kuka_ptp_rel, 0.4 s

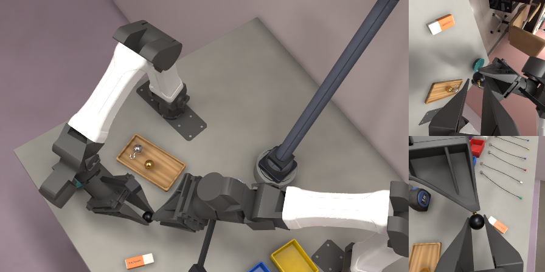R joints 10 13 106 64 42 79, 333 -91 944, -17 73 -67, 95 31 10, 24. L joints 57 -3 120 10 83 -86, 321 -63 957, 32 -73 -60, 39 -48 79, 26. Camera 614 213 2140, -37 -27 -89, -71 70 9

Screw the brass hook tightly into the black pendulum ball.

R: GRIP(14.0)
L: PTP_REL {A1 -1.93, A2 2.87, A3 -8.05, A4 4.46, A5 -1.41, A6 39.67}
